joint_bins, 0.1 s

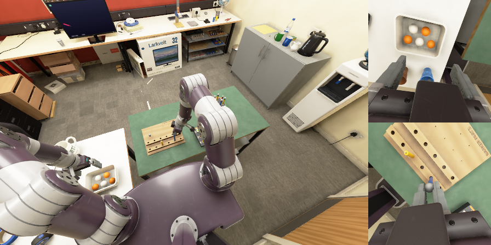R joints 1 35 41 93 85 16 -144, 436 -133 928, 16 27 -95, 86 -52 -1, 17. L joints 33 30 28 102 0 20 -33, 361 384 990, 0 0 -100, 0 -100 0, 94. Torso joints 843. Base. Camera 10 -26 1707, 51 -21 -83, -38 -92 0

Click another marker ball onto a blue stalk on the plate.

134 123 116 142 111 130 139 0 128 128 128 128 128 128 128 255 128 128 128 128
